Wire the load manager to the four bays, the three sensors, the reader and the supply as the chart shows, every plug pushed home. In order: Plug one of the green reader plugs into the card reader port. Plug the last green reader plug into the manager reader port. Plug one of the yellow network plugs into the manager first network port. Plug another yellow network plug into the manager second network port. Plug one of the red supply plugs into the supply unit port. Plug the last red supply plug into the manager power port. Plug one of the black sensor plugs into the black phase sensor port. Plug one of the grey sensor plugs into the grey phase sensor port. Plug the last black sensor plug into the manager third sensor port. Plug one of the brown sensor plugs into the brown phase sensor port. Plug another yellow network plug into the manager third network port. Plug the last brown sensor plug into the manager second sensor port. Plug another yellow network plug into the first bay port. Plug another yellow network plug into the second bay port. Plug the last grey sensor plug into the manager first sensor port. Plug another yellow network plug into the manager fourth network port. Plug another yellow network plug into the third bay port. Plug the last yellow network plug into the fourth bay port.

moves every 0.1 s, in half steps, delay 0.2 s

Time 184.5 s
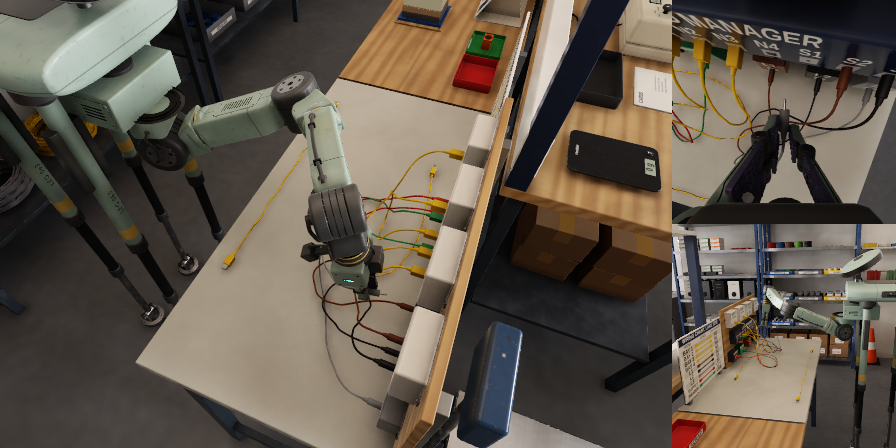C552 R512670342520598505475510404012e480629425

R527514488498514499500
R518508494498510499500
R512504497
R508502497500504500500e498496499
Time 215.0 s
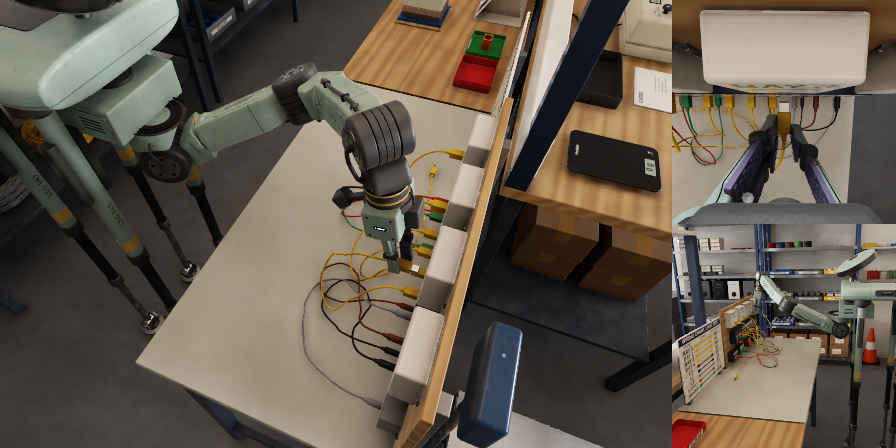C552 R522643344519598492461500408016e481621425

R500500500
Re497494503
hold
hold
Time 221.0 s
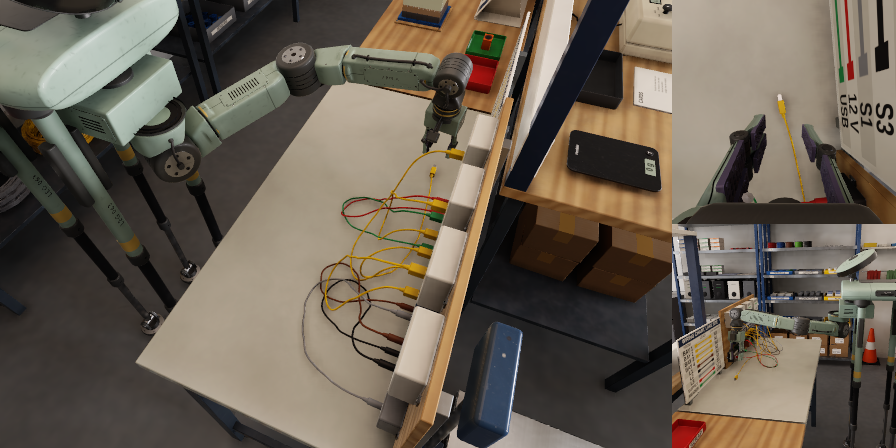C552 R566689459509598518589501454046e476643477

R501536503500482500500
R502522501500488500500
R500516500500492500500
R500510500
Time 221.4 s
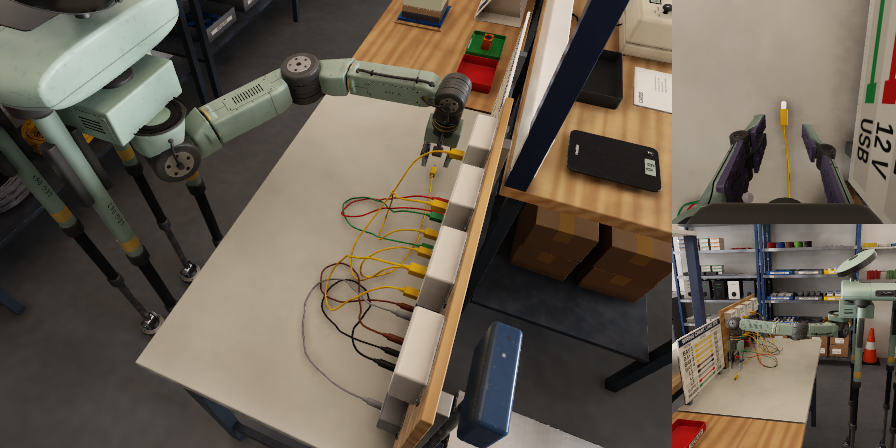C552 R566699460506598520595500468046e477648477

R500504500500498500500
R499502502500498500500
hold
hold
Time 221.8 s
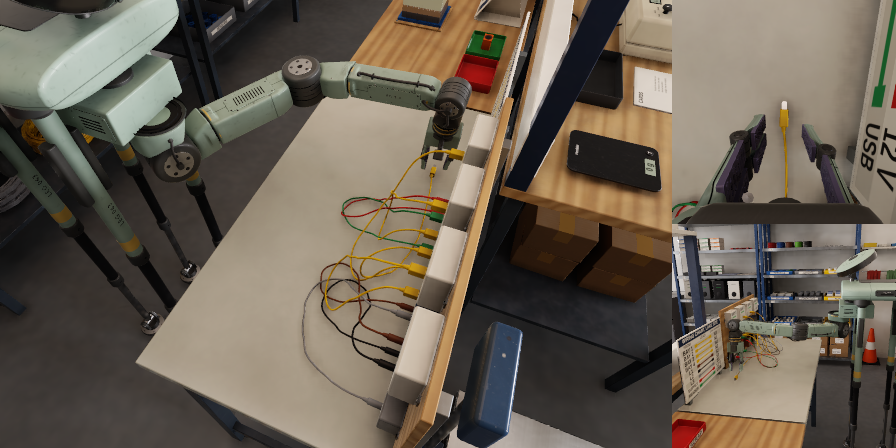C552 R566700460506598520595500470046e477648477

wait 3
R497518507500502500500
R492536514501506498500
R491546516e487516525
R492542509500504500500
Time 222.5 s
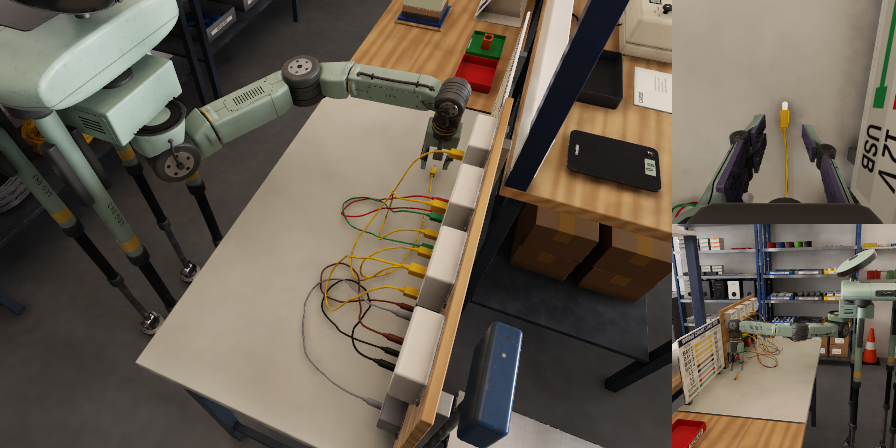C552 R566703461506598520595500469046e476650479

R491524505
R490510504
R491496505
R492490503
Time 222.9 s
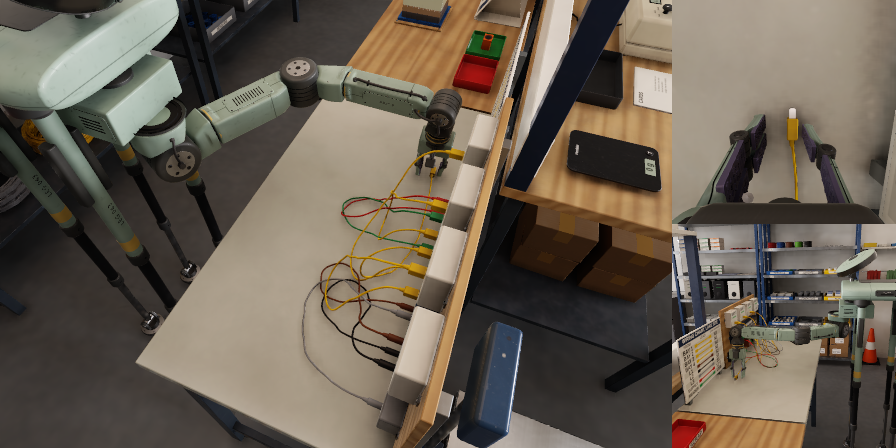C552 R564710463507598520594500467046e474652483

R493490501
R490492502
R490494504
R487496505
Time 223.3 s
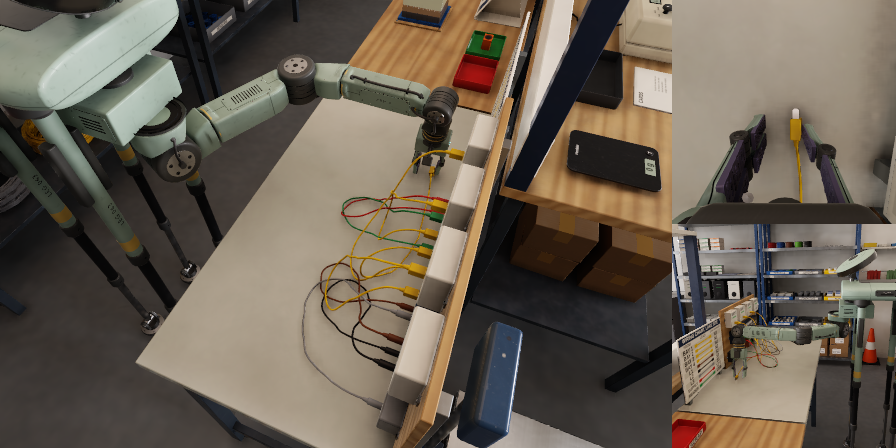C552 R562708464507598520594500467046e473652484

R488498503
R488500503
R491496505
R495490502
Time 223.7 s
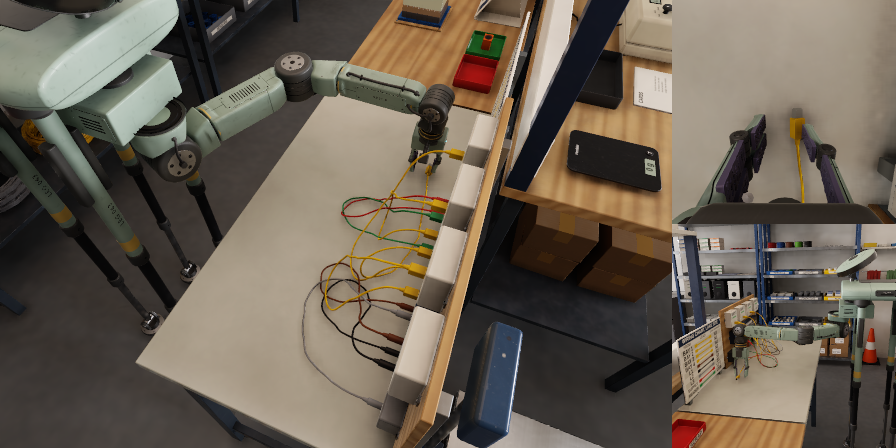C552 R559707465507598520594500467046e471651487

R502482496
R508476492
R514476487e513484479
R518480484e515484476
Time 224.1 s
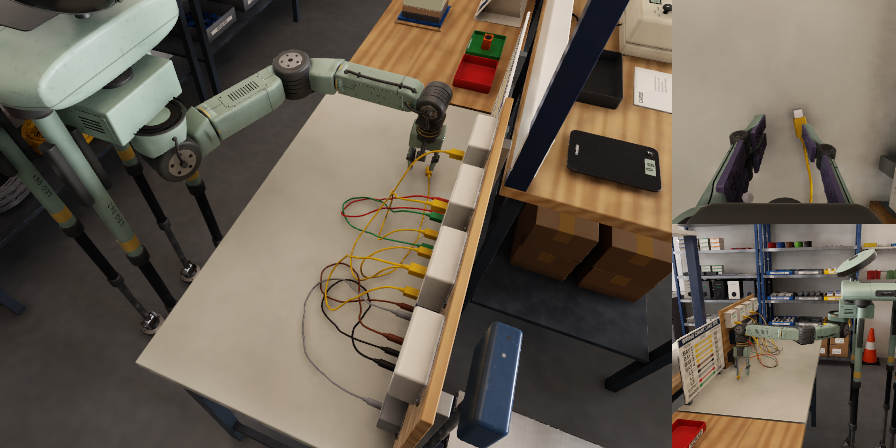C552 R559705465507598520594500467046e471650486

R514486487
R508490491
R507494494
R504496495
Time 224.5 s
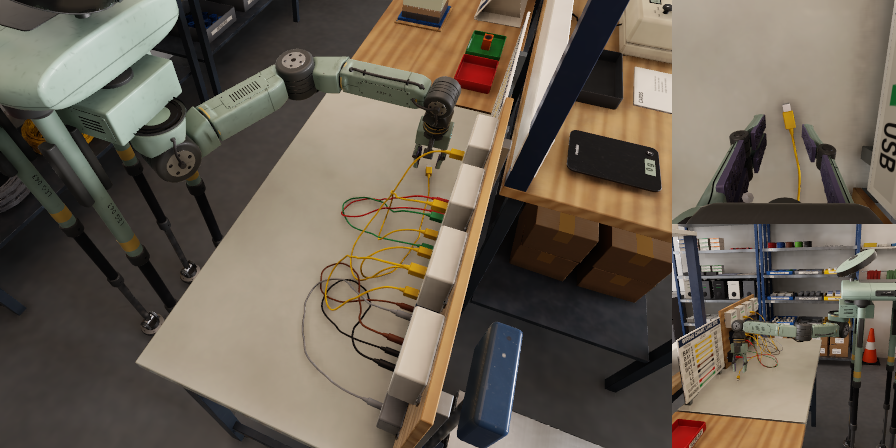C552 R562701462507598520594500467046e474647482

hold
R500500500
hold
hold
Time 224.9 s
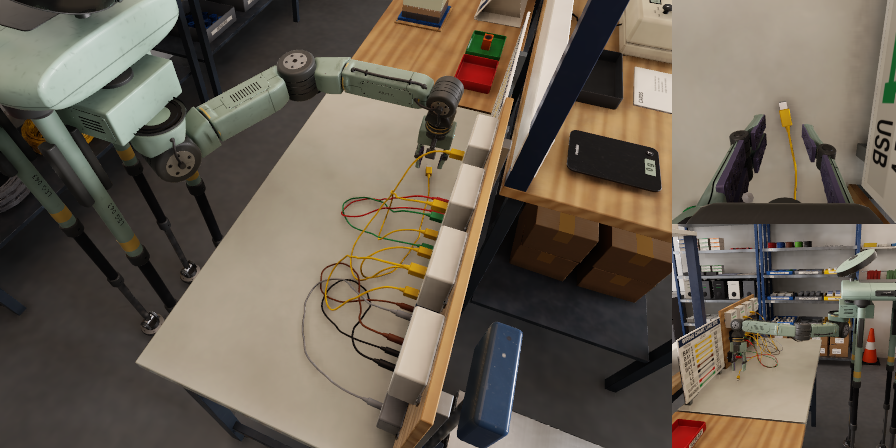C552 R563700461507598520594500467046e474647481

hold
R503506499500494500479
R503512499500486500500
R503516497500482500500
R505520498500480500500
R505524498500482500500
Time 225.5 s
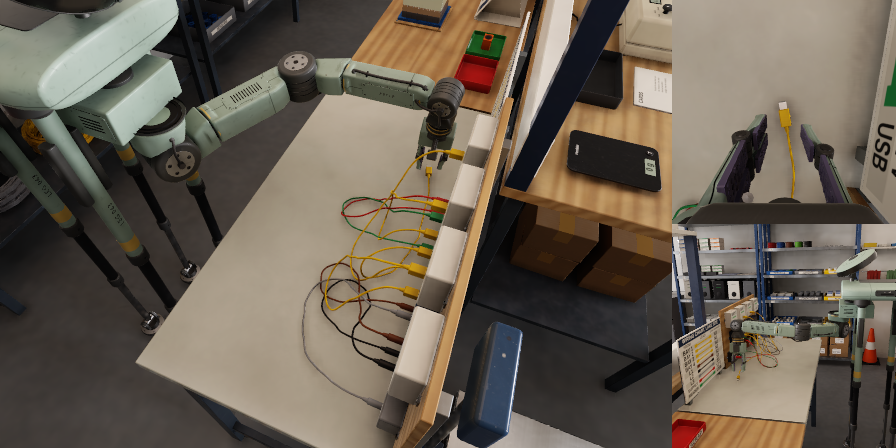C552 R563702461506598520596500473036e475649480

R504528500500484500500
R503526499500490500500
R501522498
R500516500
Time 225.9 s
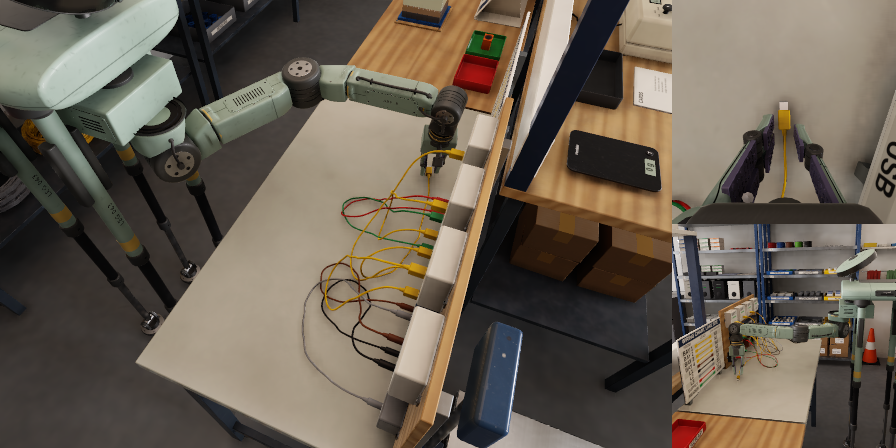C552 R564707461503598521599500486025e477652478

R500512500
R500508500
R500506500
hold
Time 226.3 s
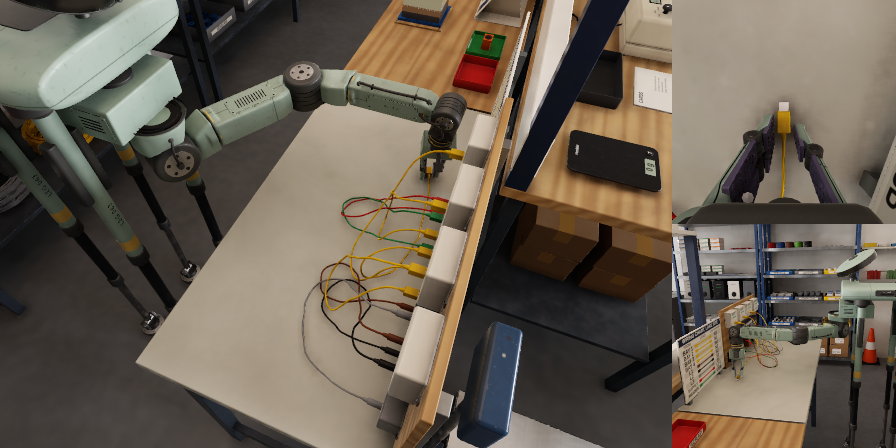C552 R564710461503598521599500486025e477653478

R500504500500500500475
hold
hold
hold
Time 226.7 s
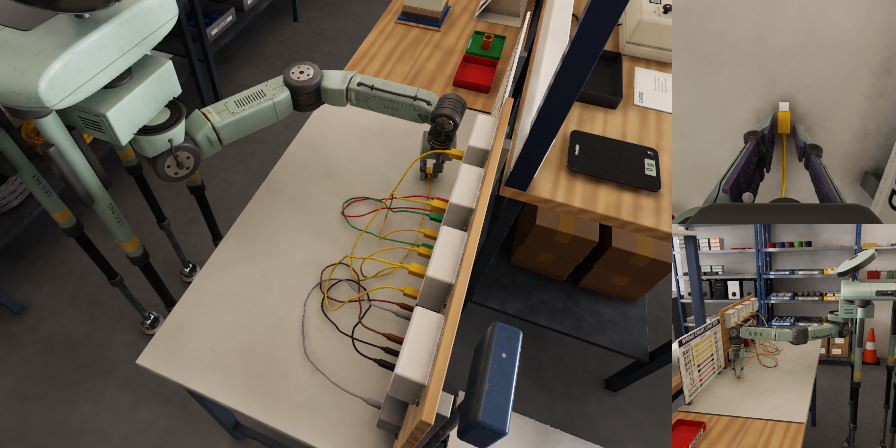C552 R564710461503598521599500486019e477654478

hold
hold
hold
hold
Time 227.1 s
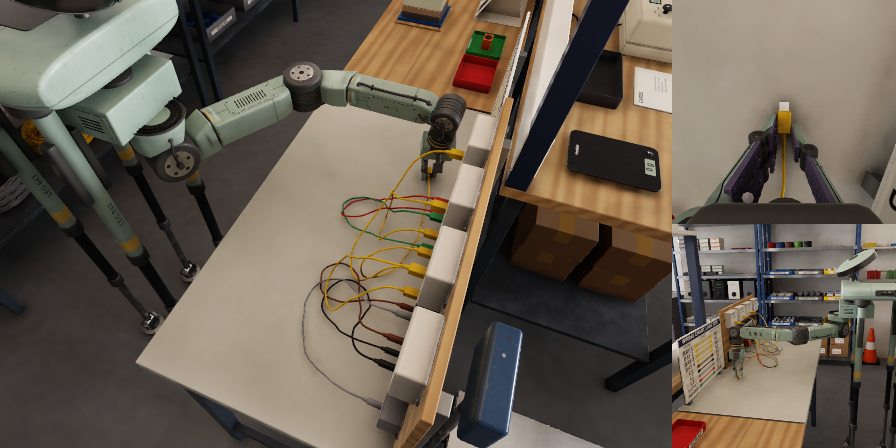C552 R564710461503598521599500486016e477654478

R500482500500508500500
R500456500500518500500e491472505
R500426500498528499500e489458506
R501408498498534499500e488454503
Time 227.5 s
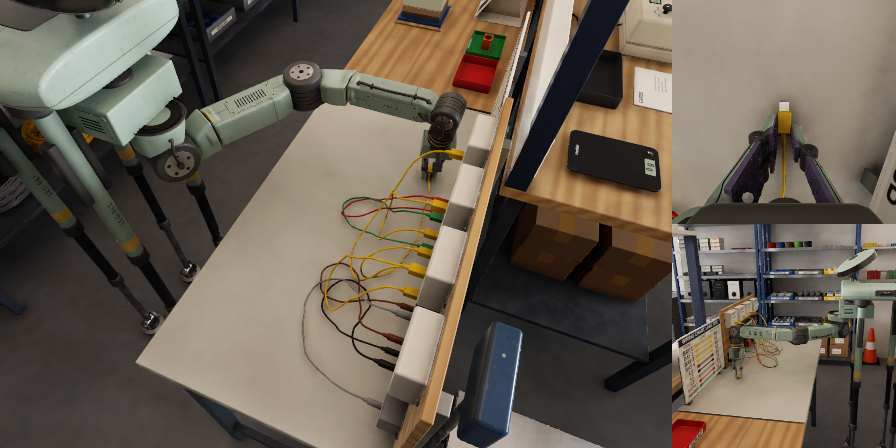C552 R564706460504598521598500480016e477651479

R497396492500536500500e490450498
R493394482502534501500e491448492
R486398466500530500500e492450488
R482402451500526500500e494452482
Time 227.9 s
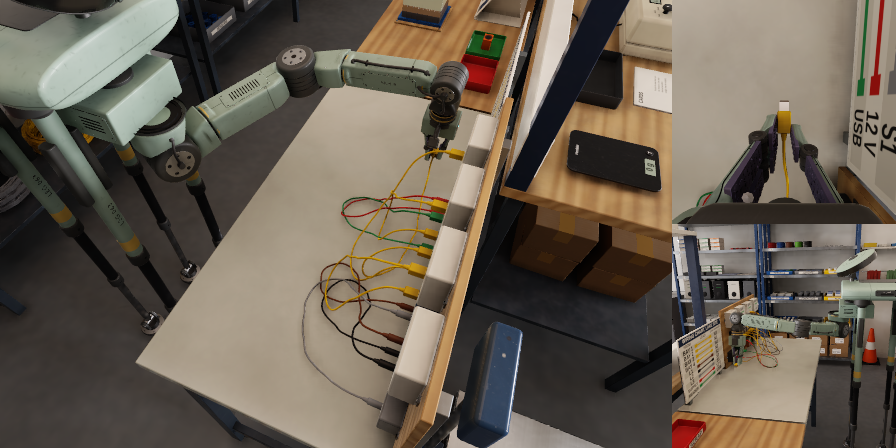C552 R563685459510598519590500456016e474640479

R476406440500522500500e496454479
R473412436499518502500e498456473
R472414434499518502500e498456469
R472412434500518500500e500456465
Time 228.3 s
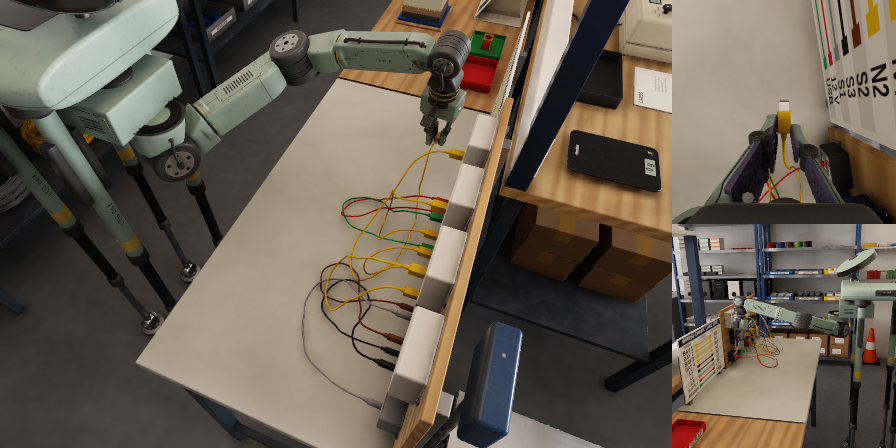C552 R558665447513598516581499441016e473630475

R472412434500516500500e499458461
R472416434499516502500e499460456
R470420427500518500500e500460454
R467430419500522500500e499466456
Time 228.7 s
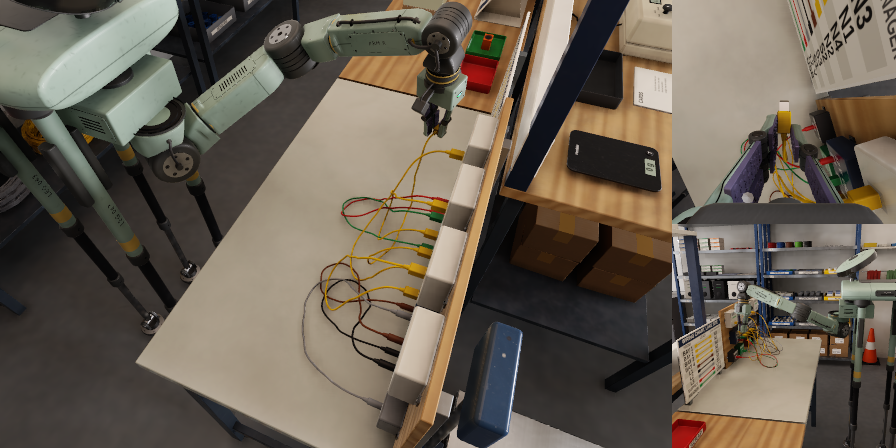C552 R552646432514598515573500431016e472621467

R461452412500524500500e501476461
R459474402500526500500e503484467
R459492398500526500500e507492468
R456500394500528500500e510496467
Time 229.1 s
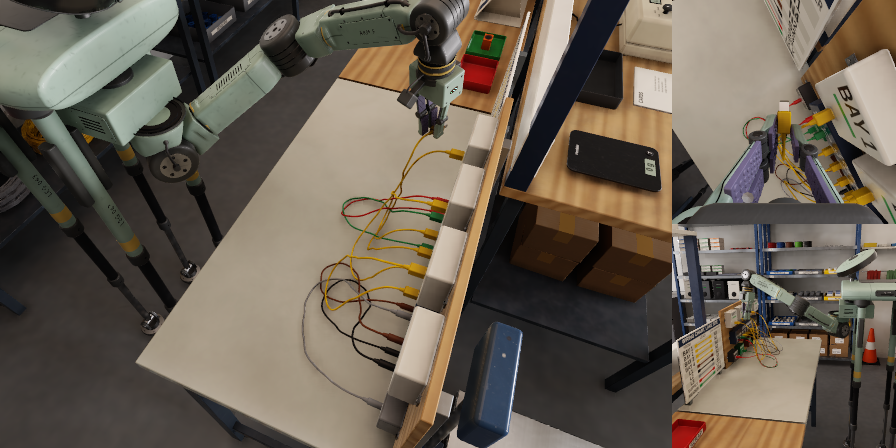C552 R544635414517598512560500420016e472615458

R456504394499528502500e511498463
R456504394499528502500e512498457
R456504394500528500500e511498453
R455504392498528499500e510500450
